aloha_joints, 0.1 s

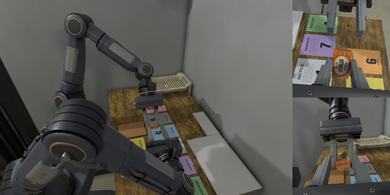R joints -8 42 -19 98 73 95 40, 448 -28 1106, -17 98 0, 98 17 0, 38. L joints -29 21 -21 108 38 48 84, 440 30 1074, 11 -66 -75, -99 -17 0, 30. Torso joints 546. Base. Camera 406 -495 1572, 2 82 -57, 100 -4 -3
[-0.503, 0.362, -0.366, 1.888, 0.656, 0.840, 1.459, 0.27, -0.139, 0.727, -0.324, 1.710, 1.271, 1.649, 0.703, 0.34, 0.546, 0.000, 0.000, 0.000]

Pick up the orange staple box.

[-0.503, 0.362, -0.366, 1.888, 0.656, 0.841, 1.459, 0.26, -0.143, 0.733, -0.320, 1.713, 1.276, 1.641, 0.697, 0.34, 0.545, 0.000, 0.000, 0.000]
